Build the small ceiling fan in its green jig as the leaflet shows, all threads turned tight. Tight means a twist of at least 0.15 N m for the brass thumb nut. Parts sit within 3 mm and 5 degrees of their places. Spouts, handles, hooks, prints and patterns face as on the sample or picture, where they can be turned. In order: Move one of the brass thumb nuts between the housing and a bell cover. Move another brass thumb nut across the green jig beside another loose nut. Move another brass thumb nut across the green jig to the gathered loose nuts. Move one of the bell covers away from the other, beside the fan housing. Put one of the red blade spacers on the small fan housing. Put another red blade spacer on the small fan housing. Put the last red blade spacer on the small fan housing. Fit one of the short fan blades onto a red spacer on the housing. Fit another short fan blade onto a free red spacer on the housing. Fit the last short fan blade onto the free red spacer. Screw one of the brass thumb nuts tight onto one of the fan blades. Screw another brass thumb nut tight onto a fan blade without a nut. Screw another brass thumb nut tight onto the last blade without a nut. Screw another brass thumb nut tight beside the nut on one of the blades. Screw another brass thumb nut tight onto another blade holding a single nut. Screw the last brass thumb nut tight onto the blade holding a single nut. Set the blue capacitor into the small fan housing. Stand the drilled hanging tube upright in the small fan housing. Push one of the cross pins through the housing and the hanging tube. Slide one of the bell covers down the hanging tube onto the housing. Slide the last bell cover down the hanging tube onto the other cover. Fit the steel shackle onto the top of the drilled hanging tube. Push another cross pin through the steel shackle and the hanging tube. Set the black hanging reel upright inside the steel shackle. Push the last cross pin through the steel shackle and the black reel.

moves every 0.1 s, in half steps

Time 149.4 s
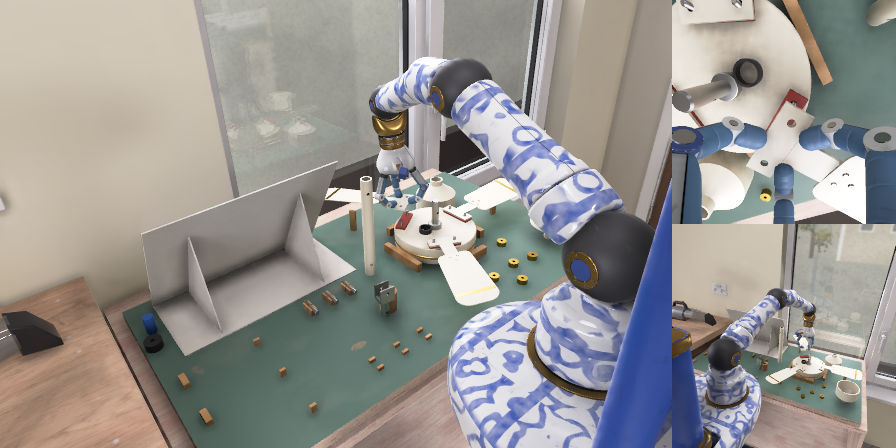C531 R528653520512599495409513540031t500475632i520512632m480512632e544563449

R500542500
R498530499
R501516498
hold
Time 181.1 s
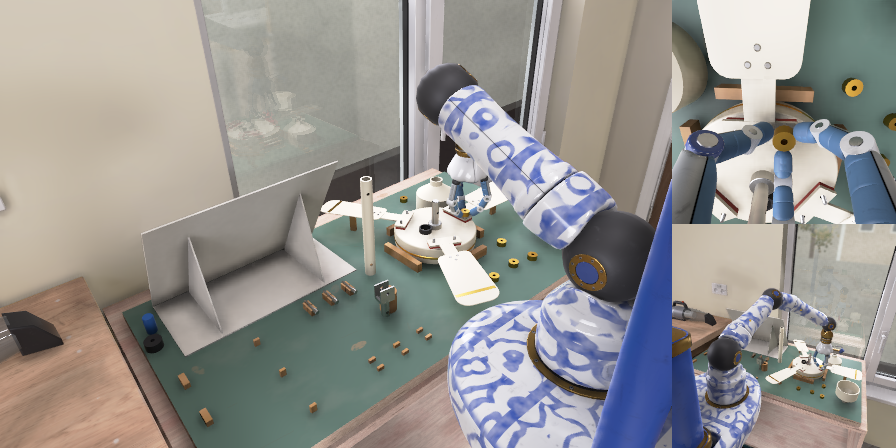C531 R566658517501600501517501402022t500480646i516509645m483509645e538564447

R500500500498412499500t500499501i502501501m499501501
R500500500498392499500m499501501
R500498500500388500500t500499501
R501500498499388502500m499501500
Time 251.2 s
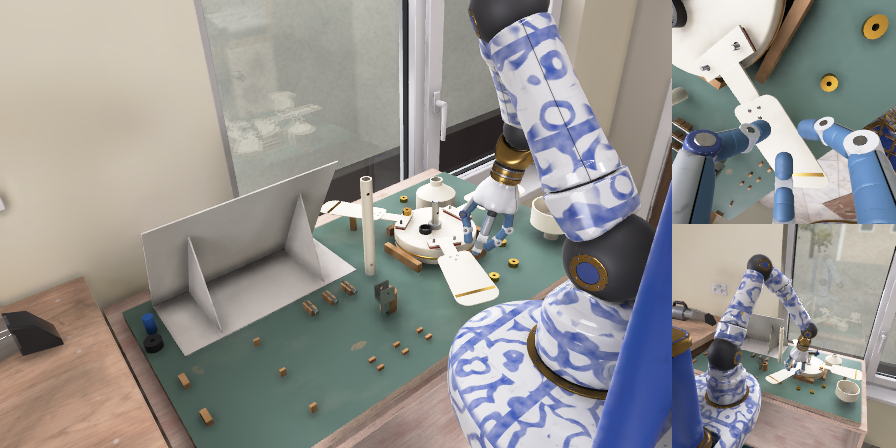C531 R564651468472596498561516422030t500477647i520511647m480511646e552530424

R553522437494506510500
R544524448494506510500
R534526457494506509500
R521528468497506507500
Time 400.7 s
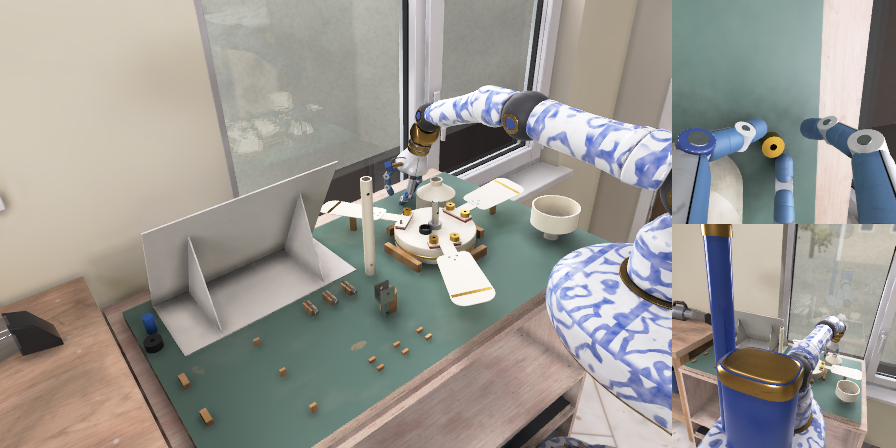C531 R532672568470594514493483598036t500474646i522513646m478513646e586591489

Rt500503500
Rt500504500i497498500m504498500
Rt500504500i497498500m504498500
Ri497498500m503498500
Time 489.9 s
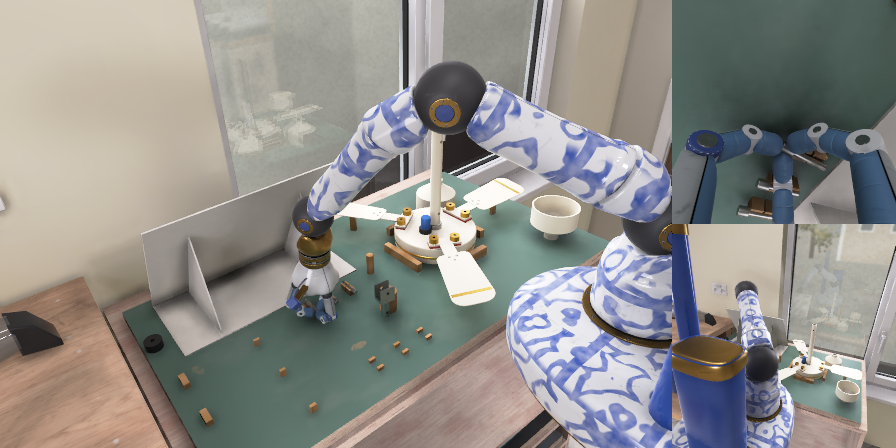C531 R476675450492599510442487581006t500490633i511506633m489505634e533556418

Rt500501498i496499497m504499497
Rt500501497i493496495m508497495
Rt500503496i491495494m510495494
hold
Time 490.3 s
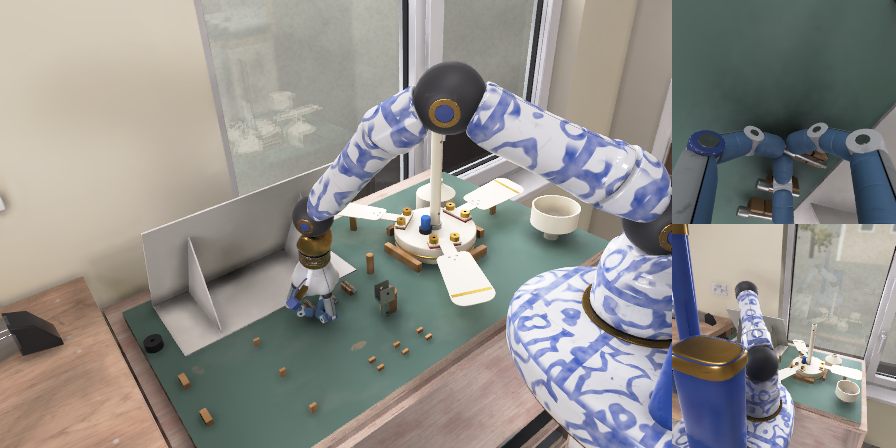C531 R475675450492599510442487581005t500492632i511505633m490505633e533556418

Rt500503498m509497495
Ri491497495
hold
hold
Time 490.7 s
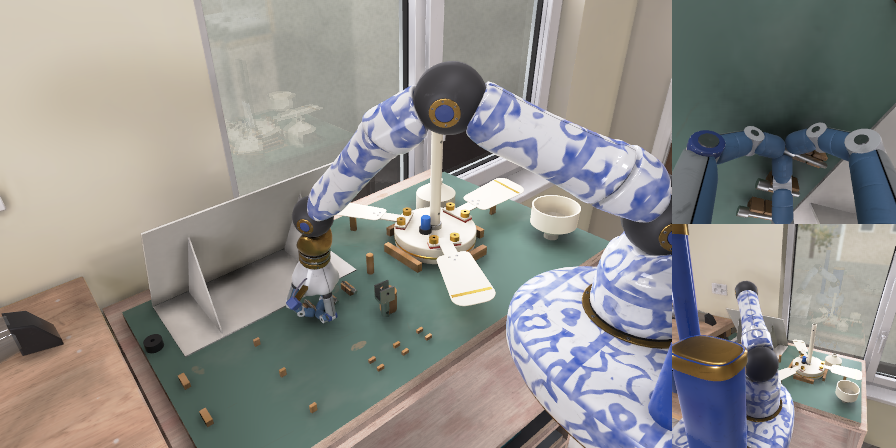C531 R475675450492599510442487581004t500492631i510505633m490504633e533556418

R502484501
R505468504
R520458514
R539456528498498499500t500502499i491498494m509498495
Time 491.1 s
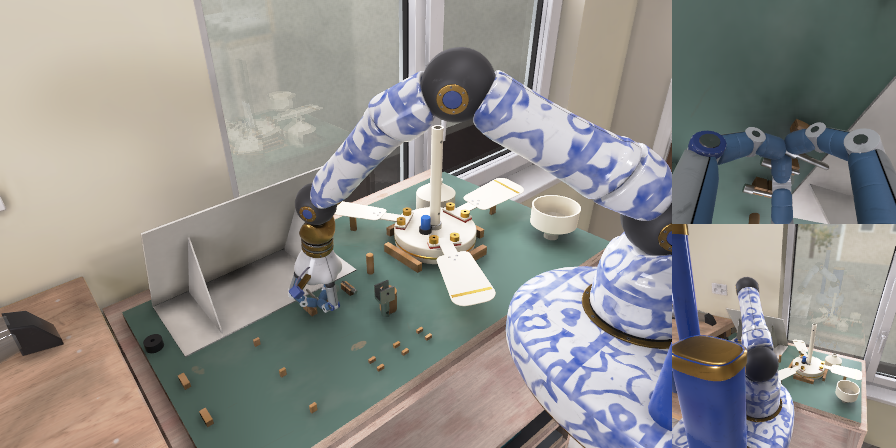C531 R478668452492599510442487581003t500493630i510504633m490503633e536552419

R555454541m509499495
R567456548499498497500i491499494
R577460551499500497500t500501499i492498495m509498495
R583468552497500497500
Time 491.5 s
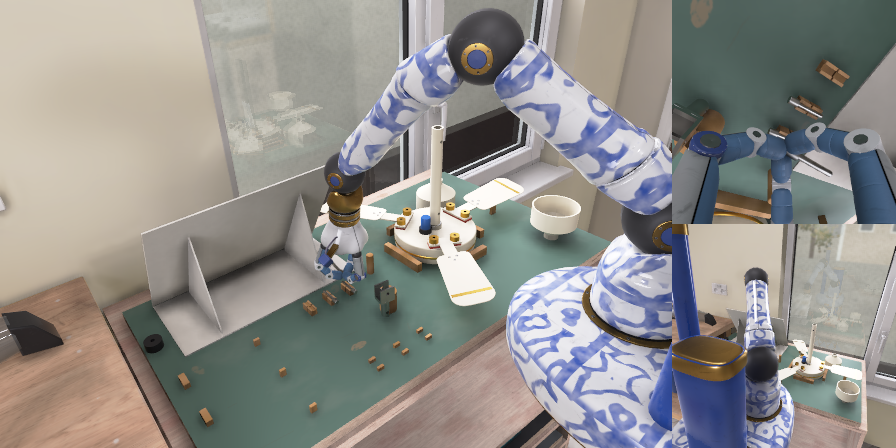C531 R493659463493599509441488580002t500494630i510504632m490503632e545542424

R587474551
R573484539
R537494516i492498495
R509500504
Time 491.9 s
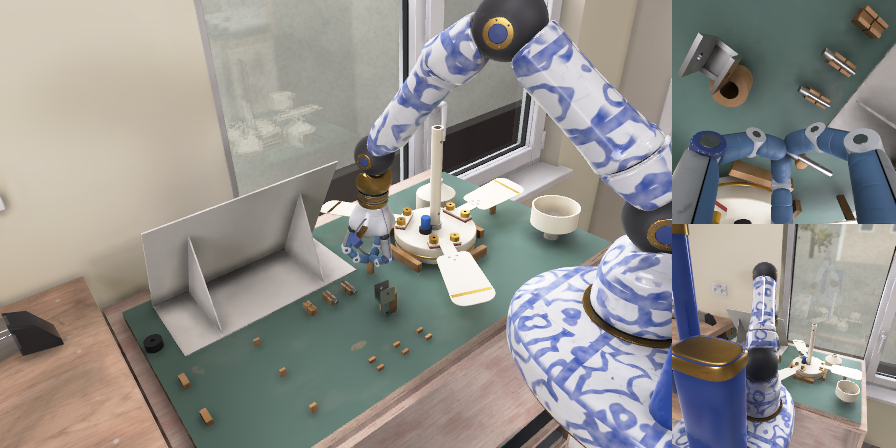C531 R505657469493599508441489580002t500494630i510503632m490503632e554536429

hold
R500500500500500500500t500499500i495500497m505500497
Rt500498501i497500498m504501498
R490500494498500499500
R475502488497500497500t500501500i495499497m506499497
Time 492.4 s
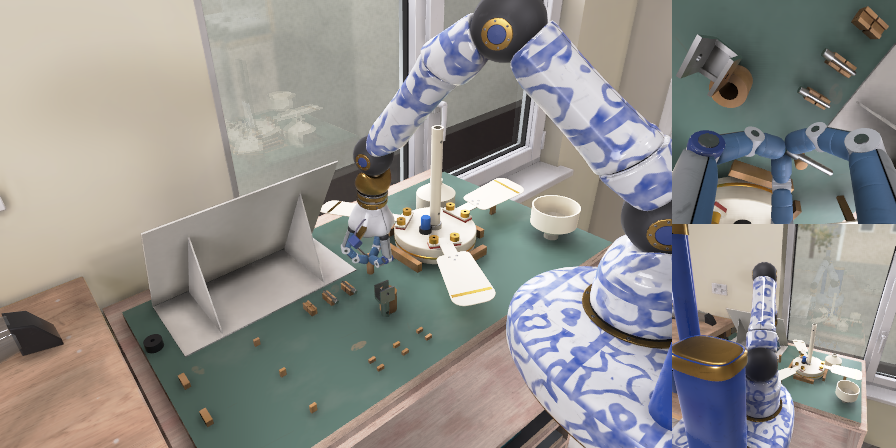C531 R504657469494599508441490580004t500492631i511504633m490503633e553536429

R460508480495500496500t500503499i492498495m508498495
R452512475495500496500t500503498m509497494
R448516469493498495500i491497495
R448520467493498495500t500499500i495499497m505500497
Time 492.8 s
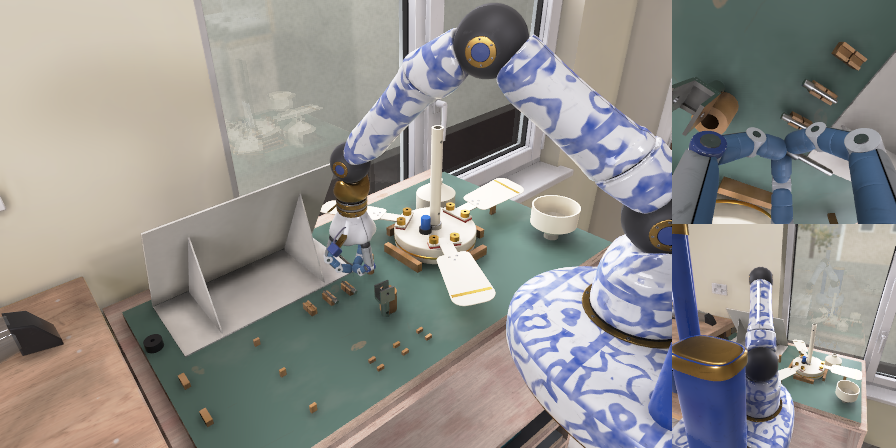C531 R495659463497600504440495580002t500494630i510503632m490503632e547542428

R450524463493500497500t500498501i496500498m504500498
R450526463494500498500t500499500i495500497m506500497
R450528463495500496500t500502499i492498495m508498495
R454528465493500495500m509498495
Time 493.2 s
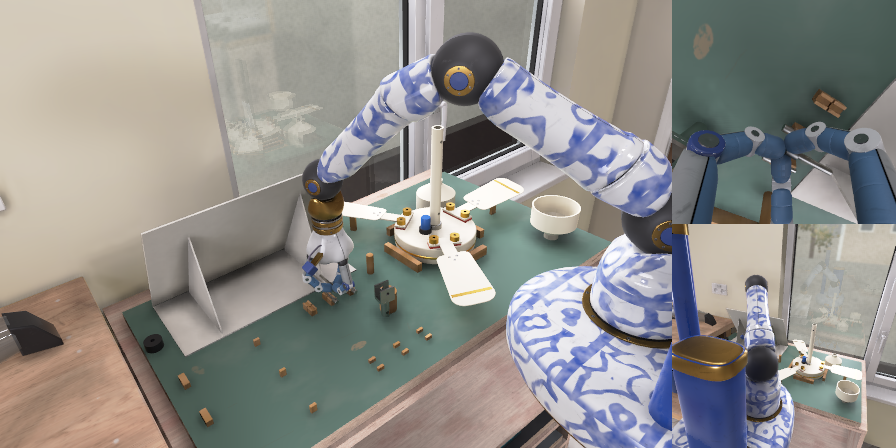C531 R484665455501600499440501580003t500493630i511503632m490503632e539551426

R458528469493500497500
R466526476494500498500
R477526482496500499500
R488524491
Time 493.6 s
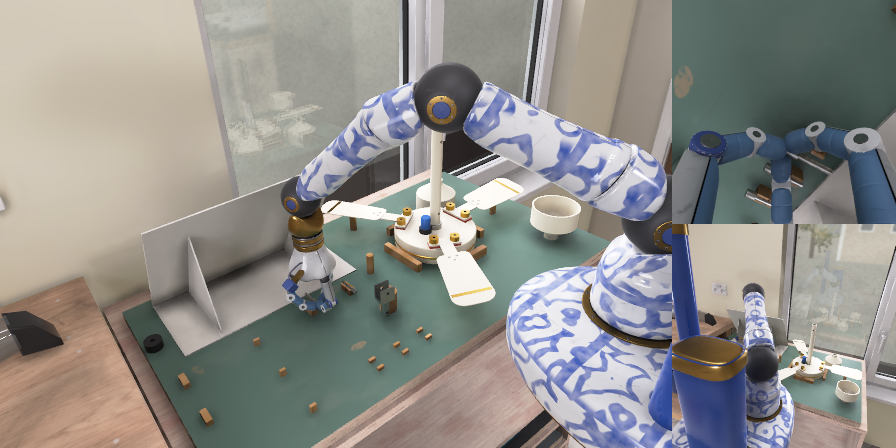C531 R477671450503600495440506580002t500494630i511503632m490502632e534559426

R497516497
hold
hold
hold
R502502501
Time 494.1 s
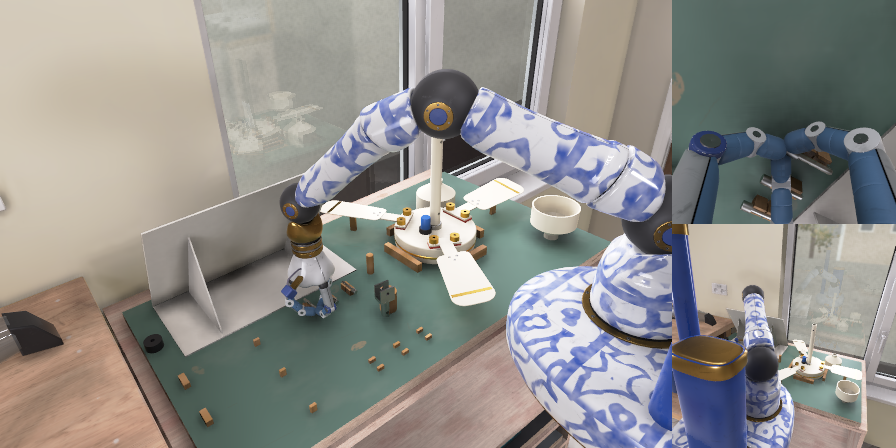C531 R476673449503600495440506580002t500494630i511503632m490502632e533561426

R501506503502500501500
R499508502504500501500
R500508500
Rt500498500i495500497m505500497
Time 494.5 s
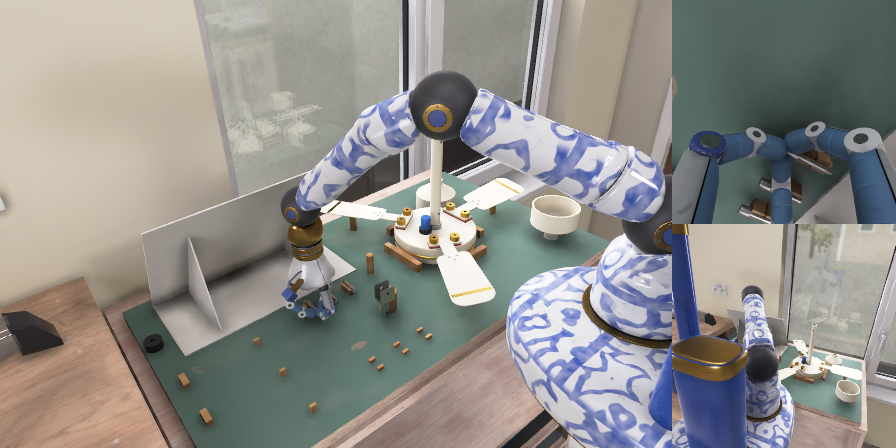C531 R476674450502600496440504580002t500494630i511503632m490502632e533561426

Rt500492502i501504499m498504499
Rt500488502i505506500m494507500
Ri506506500m493507500
Rt500494501i506505501m494505501
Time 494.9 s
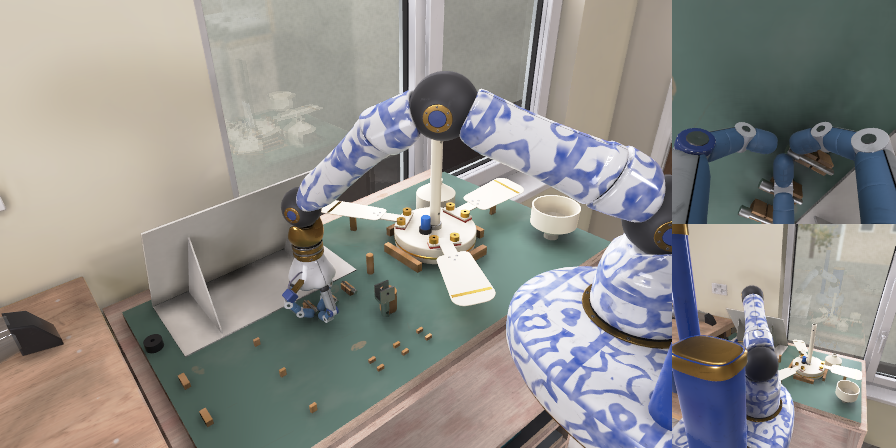C531 R476674450502600497440504580014t500485632i513507632m487507632e533561426

Ri503502501m497502501
hold
hold
hold
R499500502510502508500
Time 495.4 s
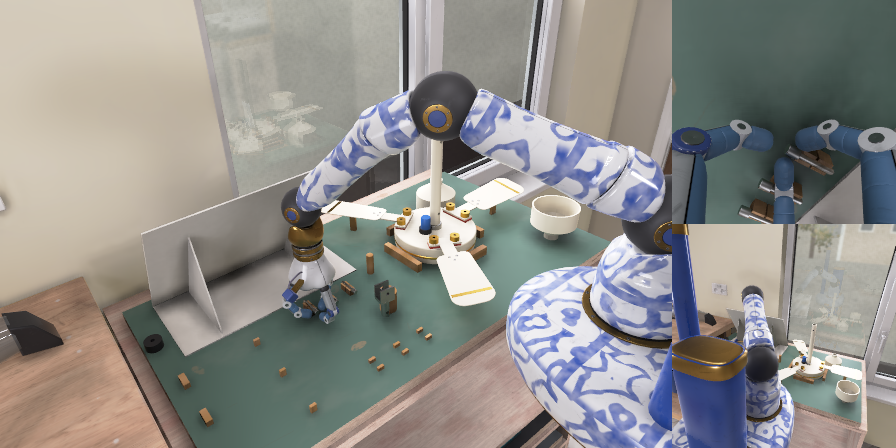C531 R476674450502600497440504580023t500481633i517510633m483510633e533561426

R499500504518502514500
R497500501518502514500
R497500501515502510500
R499500502510502506500
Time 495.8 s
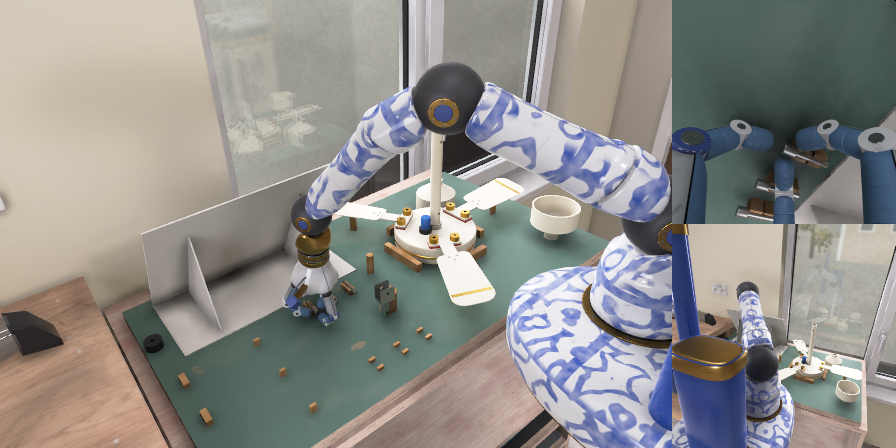C531 R475675451493599509442488581023t500481633i517510633m483510633e533557420

hold
hold
Rt500504500i497498500m503498500
Rt500506500i495497500m505497500
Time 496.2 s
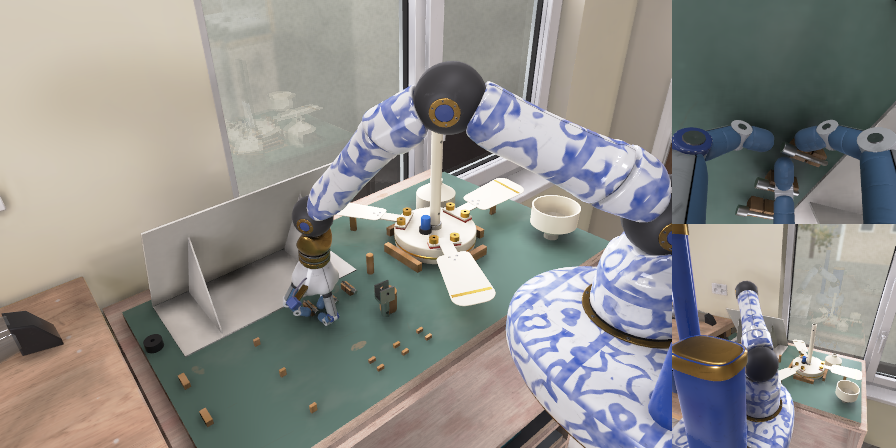C531 R475675451492599511442487581020t500483633i516509633m484509633e533556419

hold
Rt500505500i495497500m505497500
Rt500504500i499500499m501500499
Rt500504500
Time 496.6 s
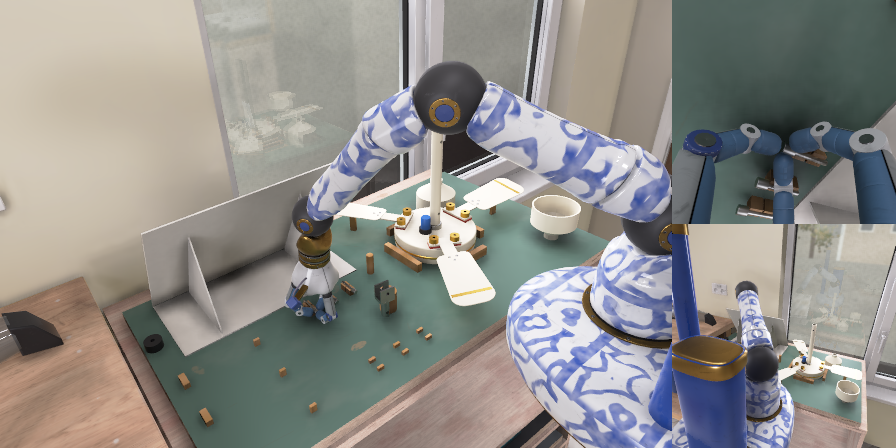C531 R475675451492599511442487581011t500489633i513507633m487507633e533556419

Rt500505500
Rt500505500
R500500500t500505500
Rt500501498i498499499m502499499
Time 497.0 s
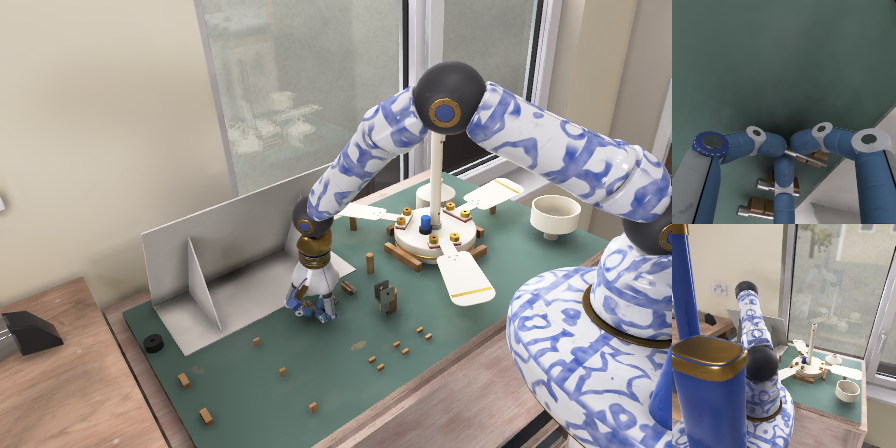C531 R476675450492599511442487581009t500493633i513508632m487508632e533556419

Rt500502497i495497497m505497497
Rt500504495i493496495m507496495
hold
Rm506497497
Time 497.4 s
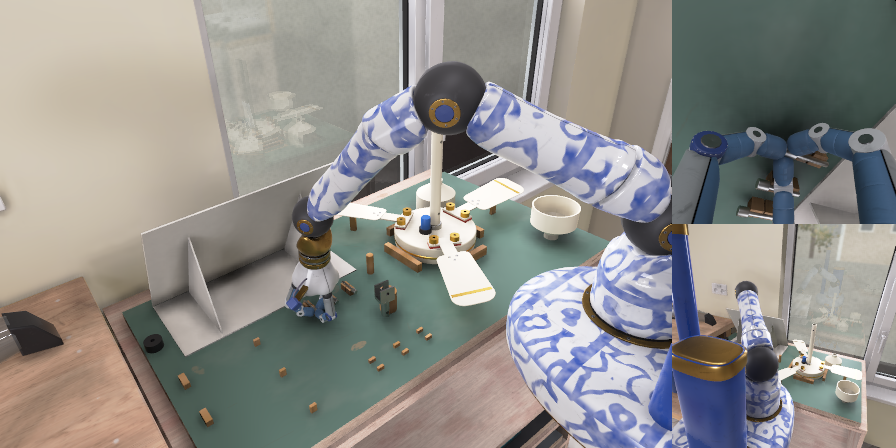C531 R476675450492599511442487581005t500494631i511506631m489506631e533556419

Rt500504498i494498497
hold
hold
hold
R500486500
